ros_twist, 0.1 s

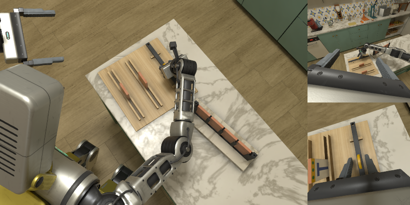R 623 -62 55, 22 51 -84, 92 -40 -1, 36. L 346 124 504, 72 -57 -40, -69 -66 -29, 110. Base. Camera 168 -296 1117, 26 17 -95, 54 -84 -1

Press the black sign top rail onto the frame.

right_twist: {linear: {x: -0.001, y: -0.003, z: -0.013}, angular: {x: 0.00, y: 0.00, z: 0.00}}
right_gripper: {position: 0.036}
left_twist: {linear: {x: 0.000, y: 0.000, z: 0.000}, angular: {x: 0.00, y: 0.00, z: 0.00}}
left_gripper: {position: 0.110}
cmd_vel: {linear: {x: 0.000, y: 0.000}, angular: {z: 0.00}}
